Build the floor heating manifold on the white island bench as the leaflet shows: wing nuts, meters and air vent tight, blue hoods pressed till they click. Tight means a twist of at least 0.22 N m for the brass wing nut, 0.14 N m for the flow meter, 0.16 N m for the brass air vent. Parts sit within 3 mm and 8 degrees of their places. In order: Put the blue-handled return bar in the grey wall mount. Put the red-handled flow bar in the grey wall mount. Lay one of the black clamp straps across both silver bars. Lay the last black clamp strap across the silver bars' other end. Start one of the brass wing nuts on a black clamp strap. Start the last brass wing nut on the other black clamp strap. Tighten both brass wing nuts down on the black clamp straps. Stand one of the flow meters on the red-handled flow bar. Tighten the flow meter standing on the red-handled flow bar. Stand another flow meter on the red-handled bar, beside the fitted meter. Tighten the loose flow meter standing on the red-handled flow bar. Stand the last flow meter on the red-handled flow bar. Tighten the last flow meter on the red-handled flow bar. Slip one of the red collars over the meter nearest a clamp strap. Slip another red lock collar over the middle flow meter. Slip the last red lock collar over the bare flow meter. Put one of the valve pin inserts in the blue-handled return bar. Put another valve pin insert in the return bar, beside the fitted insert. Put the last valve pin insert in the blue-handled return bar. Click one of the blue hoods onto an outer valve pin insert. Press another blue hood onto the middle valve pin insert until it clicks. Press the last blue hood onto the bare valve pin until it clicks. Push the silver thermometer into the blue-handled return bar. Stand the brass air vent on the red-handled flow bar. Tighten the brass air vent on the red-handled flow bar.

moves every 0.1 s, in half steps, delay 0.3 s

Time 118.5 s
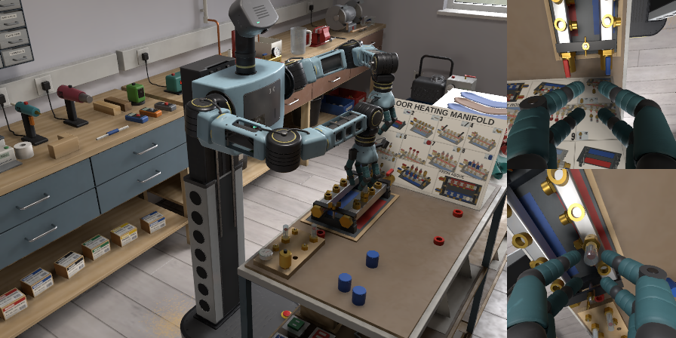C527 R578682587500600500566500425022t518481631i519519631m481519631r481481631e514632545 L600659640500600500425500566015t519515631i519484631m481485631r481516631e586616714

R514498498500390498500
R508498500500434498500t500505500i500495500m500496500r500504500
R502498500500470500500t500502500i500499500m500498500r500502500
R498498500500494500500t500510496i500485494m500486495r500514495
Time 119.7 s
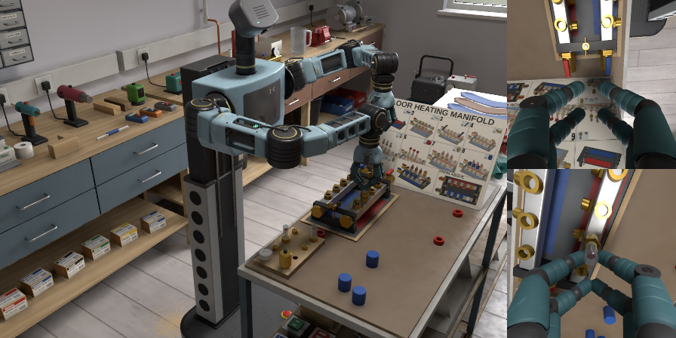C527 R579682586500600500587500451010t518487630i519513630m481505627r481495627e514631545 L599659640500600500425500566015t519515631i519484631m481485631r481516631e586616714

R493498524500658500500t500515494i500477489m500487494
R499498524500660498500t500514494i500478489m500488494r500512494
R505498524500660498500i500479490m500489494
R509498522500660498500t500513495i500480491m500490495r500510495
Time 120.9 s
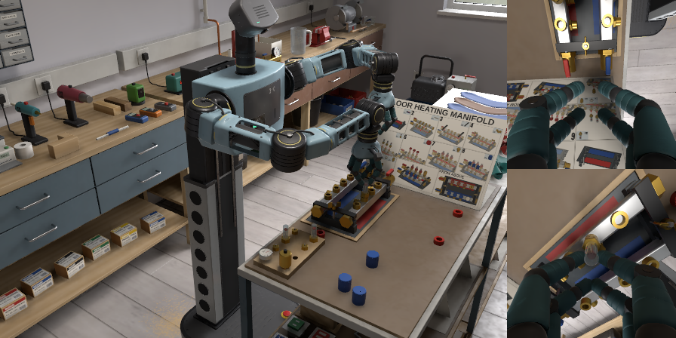C527 R581682595500600500400500498010t518487631i519513631m481506628r481494628e518637553 L600659640500600500425500566015t519515631i519484631m481485631r481516631e586616714

R511498480500658500500t500509497i500485494m500495498r500505498
R507500478500658500500t501508497
R503498476500658500500i500486494m500496498e498516504
R497498474500658500500r500504498
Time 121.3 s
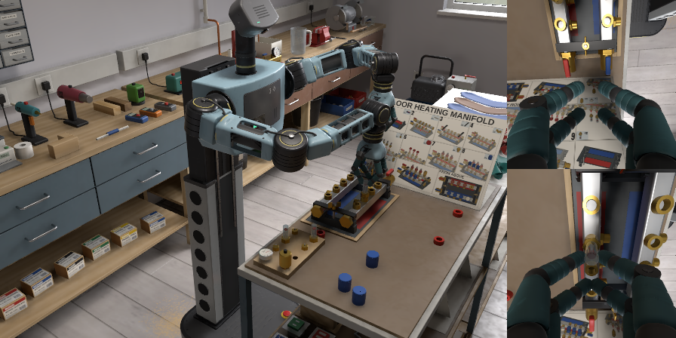C527 R585682593500600500434500575011t518487631i519514631m481506628r481494628e519638555 L600659640500600500425500566015t519515631i519484631m481485631r481516631e586616714

R491498474500658500500m500496498
R487500476500652500500t500508497i500487494m500497498
R487498484500612500500i500487495
hold
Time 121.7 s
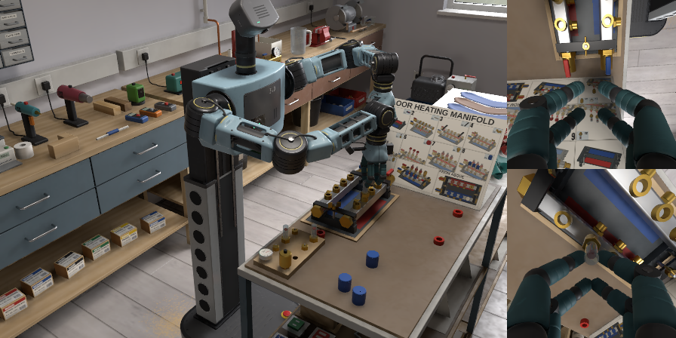C527 R586682590500600501514499599011t519487631i519514631m481506628r481494628e518640554 L600659640500600500425500566015t519515631i519484631m481485631r481516631e586615714

hold
Ri500485494m500495498r500505498
Rt500509497m500494498
hold
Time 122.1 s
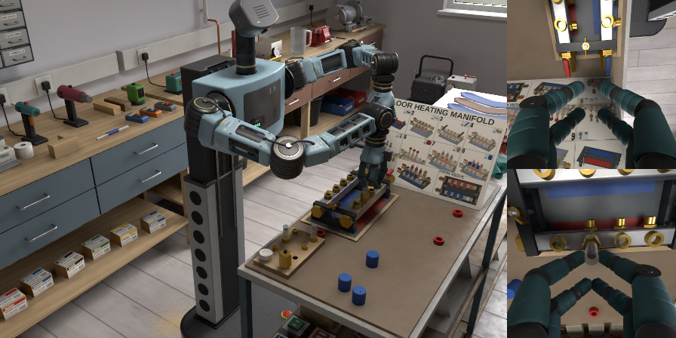C527 R585682587500600500567499575011t518487631i519514631m481507628r481494628e517642553 L600659640500600500425500566015t519515631i519484631m481485631r481516631e586615714

Rt500505498i500492497m500497499r500503499
R498498500500498500500t501500500i500501500m500501500r500500499
R498498500500494500500t500498500i500502500m500503500r500498500
Rt500496500i500504500m500505500r500496500
R500500504500472500500t500491500i500509500m500510501r500489501
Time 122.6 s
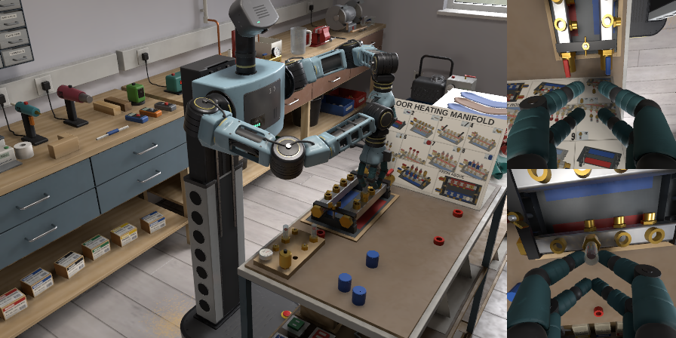C527 R585682587500600500568500574012t518486631i519514631m481507628r481493628e517642553 L600659640500600500425500566015t519515631i519484631m481485631r481516631e586615714

R502500510500438500500t500491500m500512502r500487502
R502498514500402500500t500494500i500506500m500511502r500488502
R503498518500378500500m500508502r500492502
R501498520500366500500
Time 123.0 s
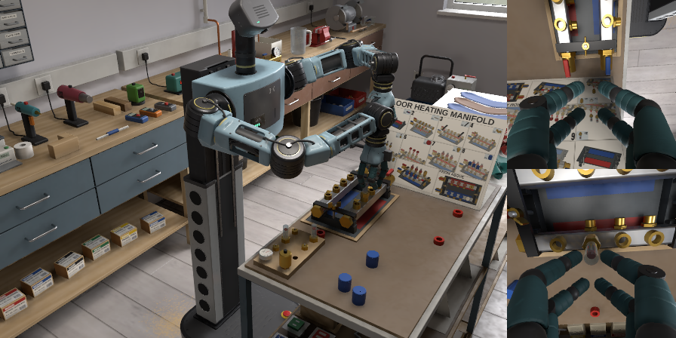C527 R585682588500600500557500582027t518478631i519521631m481515629r481485629e517642554 L600659640500600500425500566015t519515631i519484631m481485631r481516631e586615714

R497498522500360498500r500497501
R493498522500358498500
R489498520500358498500m500501500
R485498518500360500500e500496500
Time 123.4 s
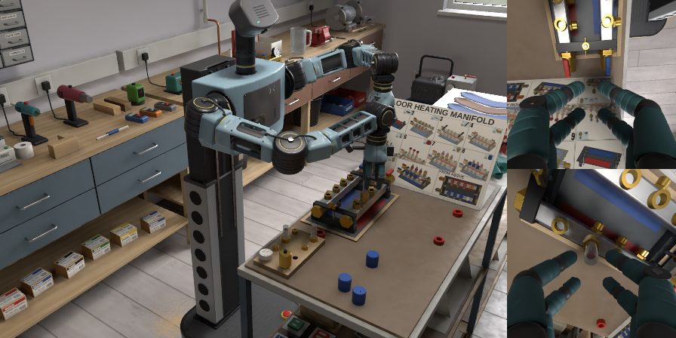C527 R586682591500600500492500600031t518476631i519524631m481522631r481478631e519639555 L600659640500600500425500566015t519515631i519484631m481485631r481516631e586615714

R480500515500360500500
R478500513500358500500
R476500509500358500500
R474498505500358500500
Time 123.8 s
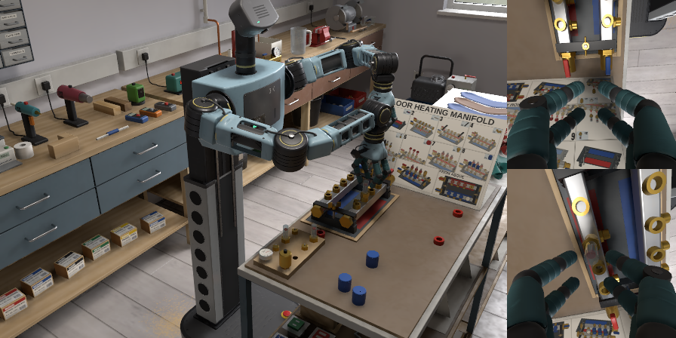C527 R584682594500600500424500565031t518476631i519524631m481523631r481477631e519637555 L600659640500600500425500566015t519515631i519484631m481485631r481516631e586615714

R474498499500358500500
R478510497500382500500
R484530497500424500500
R490548498500462500500
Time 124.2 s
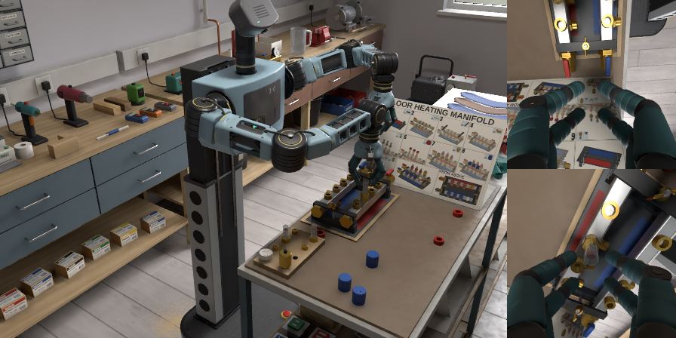C527 R581682595500600500400500493031t518476631i519524631m481523631r481477631e518636552 L600659640500600500425500566015t519515631i519484631m481485631r481516631e586615714

R494552500
R498542500t500505500i500495500m500495500r500505500
R498526500
Rt500505500i500495500r500505500
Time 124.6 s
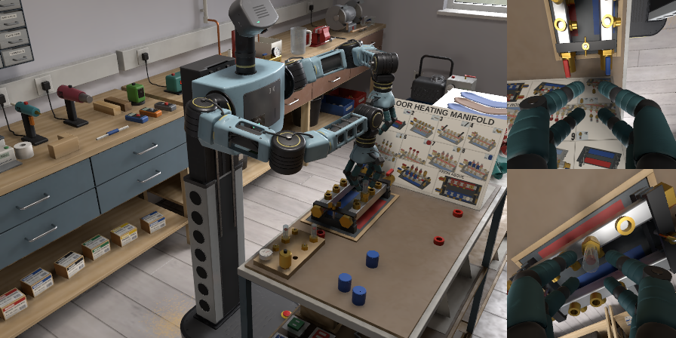C527 R579688595500600500408500460031t518476631i519524631m481523631r481477631e516638550 L600659640500600500425500566015t519515631i519484631m481485631r481516631e586615714

Rt500505500i500495500m500495500r500505500
Rt500505500i500499500m500495500r500505500
Rt500510496i500484494m500485494r500515494
Rt500520491i500469484m500472485r500528485
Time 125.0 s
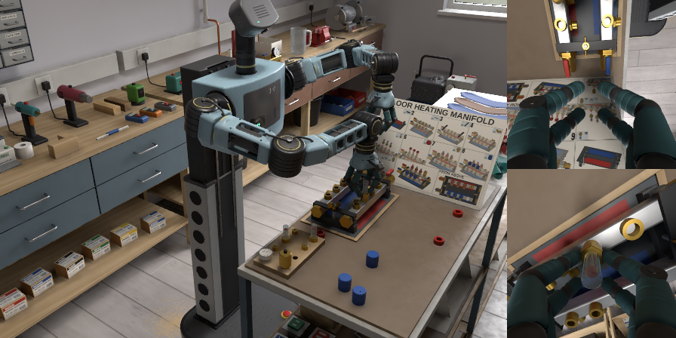C527 R579691595500600500408500460022t518481631i519519631m481518631r481482631e516639551 L600659640500600500425500566015t519515631i519484631m481485631r481516631e586615714

R496498498t500523488i500463479m500470481r500531481
Rt500520490i500467482m500481488r500519488
R496498498i500468483m500482490r500518490
R500498500500524500500t500520491i500469484m500484491r500517490
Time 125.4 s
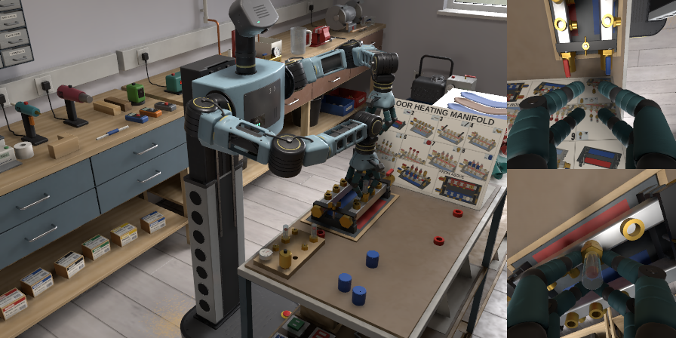C527 R579692595500600500408500460017t518484630i519517631m481505626r481495626e516640551 L600659640500600500425500566015t519515631i519484631m481485631r481516631e586615714

R506498502500566500500t500519492i500470485m500484492r500516491
R514498502500606500500
R518498499500630500500i500471486m500485492e509514524
R518498495500640498500t501518492r500515492
R518498491500642498500i500472486m500486492
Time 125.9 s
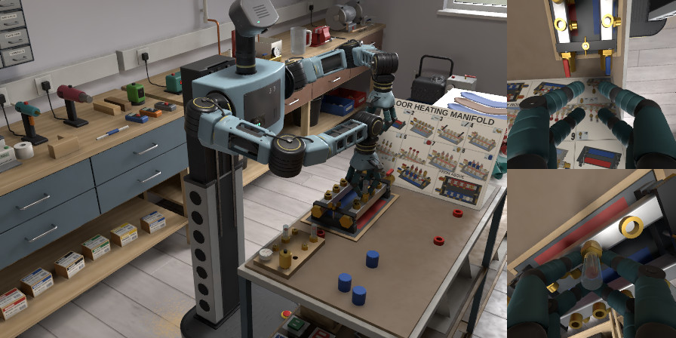C527 R580692595500600500403500477018t518484630i519517631m481505627r481495627e517640552 L600659640500600500425500566015t519515631i519484631m481485631r481516631e586615714

R516498487500642500500t501517493i500473487r500514493
R513498484500642500500
R509498482500642500500m500487493
R505498480500644500500
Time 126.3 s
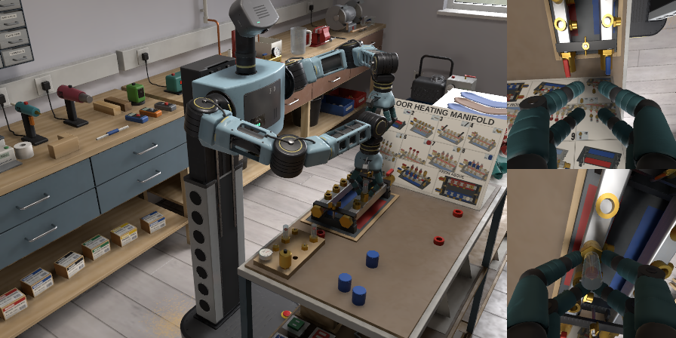C527 R584692594500600500413500550018t518484630i519517631m481505627r481495627e518642555 L600659640500600500425500566015t519515631i519484631m481485631r481516631e586616714

R501498478500644500500i500474488m500488494r500513493
R497498478500644500500
R493498480500632500500e494520500
R491498482500612500500t500516494
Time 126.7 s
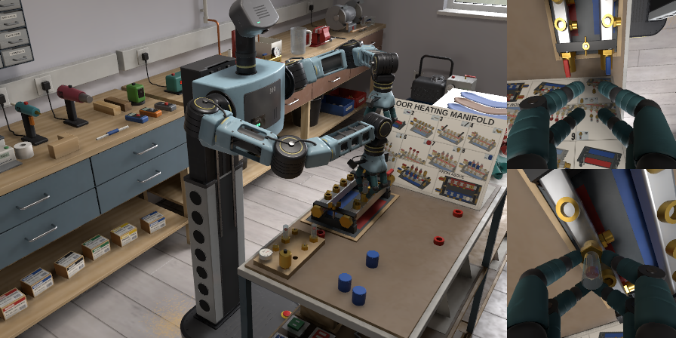C527 R586692592500600501474499597018t519483630i519517631m481505627r481495627e518643556 L600659640500600500425500566015t519515631i519484631m481485631r481516631e586616714

R490498486500590500500
R490498490500572500500i500475489m500489494r500512494
R492498492500556500500r500511494
R494498494500538500500t502516494i500475489
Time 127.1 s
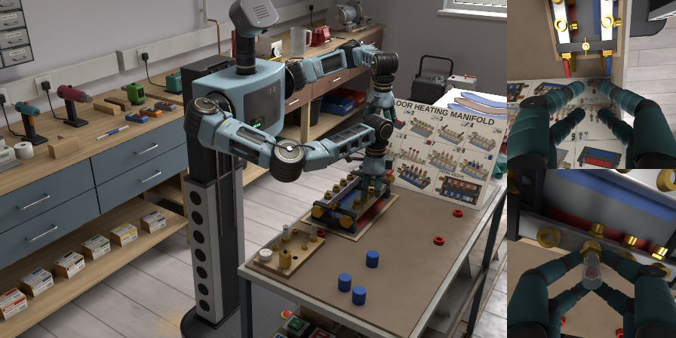C527 R585692588500600501542499591018t518483631i519518631m481506627r481495627e516646555 L600659640500600500425500566015t519515631i519484631m481485631r481516631e586616714

R496500496500522500500t501508497i500487495m500495497r500506497
Rt500500499i500499500m500500501r500501500
R492498504500500500500t500497500i500502500m500502500r500498500
R494498506500494500500t500495500i500504500m500504500r500496500
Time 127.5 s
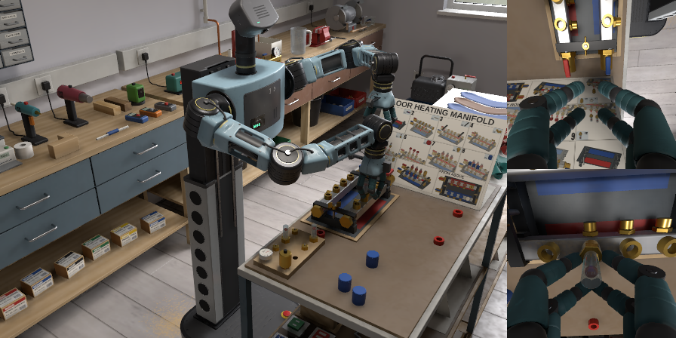C527 R585692587500600500566499575019t517483631i519518631m481506627r481494627e516647554 L600659640500600500425500566015t519515631i519484631m481485631r481516631e586616714

R494498504500488500500t501493500i500506499m500510501r500489501
R498500502500486500500t501494500i500506499m500512502r500487502
R498500500500488500500t502496501i500502500m500512503r500488503
Rt501500500r500492502
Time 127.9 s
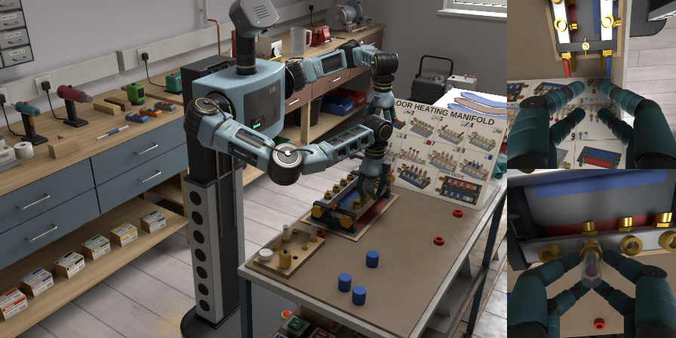C527 R585692587500600500567499574026t517479631i519521632m481509628r481492628e516647554 L599659640500600500425500566015t519515631i519484631m481485631r481516631e586616714

Rm500505501r500495501
Ri500499500m500503501r500497501
hold
hold
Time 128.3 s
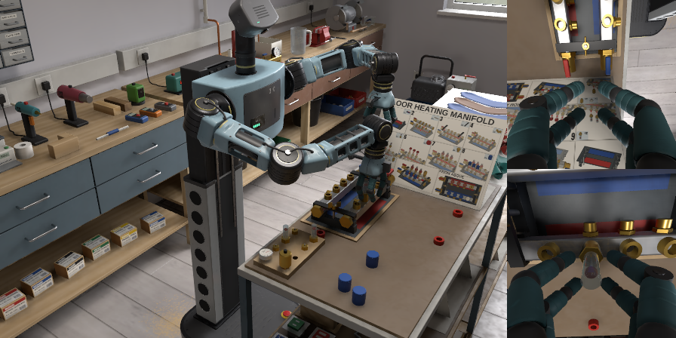C527 R585692587500600500562499578034t518475631i519525631m481521630r481479630e516647555 L600659640500600500425500566015t519515631i519484631m481485631r481516631e586616714

R496456500m500501500 L526498507500488500500
R492416498500498500500 L558498514500476500500
R474384489500486500500 L599498523500462500500
R447384474498468500500t500503500i500497500m500498500r500502500e482446445 L623498528500454500500
R404420451498444500500t500505499i500490498m500491498r500509498e449442400 L621498526500456498500
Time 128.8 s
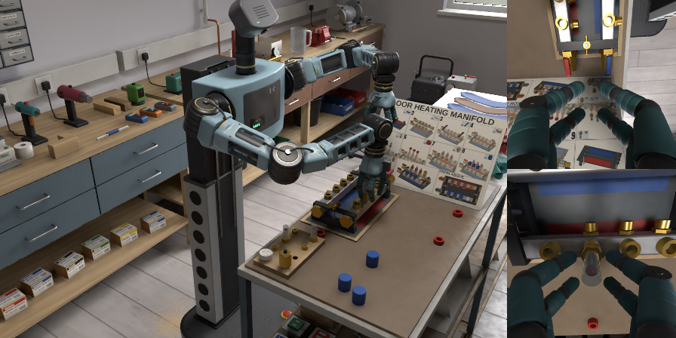C527 R585687587500600501562499578032t518476631i519524631m481523631r481477631e516645554 L603659640500600500422500562015t519515631i519484631m481485631r481516631e586616714

R368464432498422500500t500503500i500497500m500498500r500502500e412442369 L599498523500462498500
R341506421500408502500t500507498i500488496m500489496r500512496e382456362 L562498514
R329530417500402504500t500500501i500503501m500502501r500497501 L530496507500486496500
R327544419500402506500m500503501r500497501
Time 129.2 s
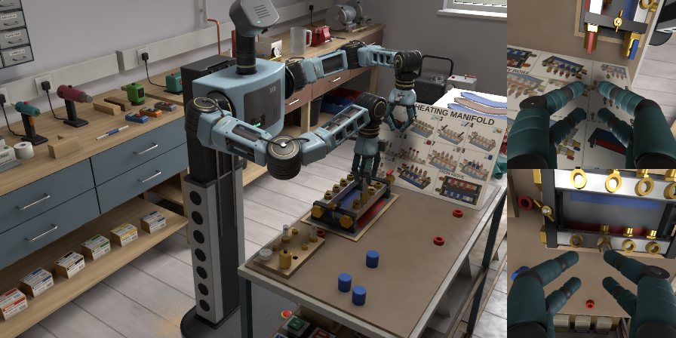C527 R574673582502600499541500591023t518479630i519518631m481519630r481482630e510637541 L622659645499600500409499542015t519515631i519484631m481485631r481516631e587616712

R329552421500402506500
R333558421500402506500
R340560425500406506500i500501500
R360556434500418504500
